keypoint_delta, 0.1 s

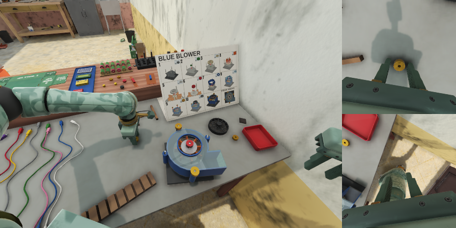R 391 351 138, 0 100 0, 84 0 -54, 34. L -160 509 341, 0 100 0, 0 0 -100, 40. Base. Head 15 46. Camera 526, 0 72 70, 100 0 0

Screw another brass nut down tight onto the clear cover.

R500500500 L500503499501500500501500500 B500500500
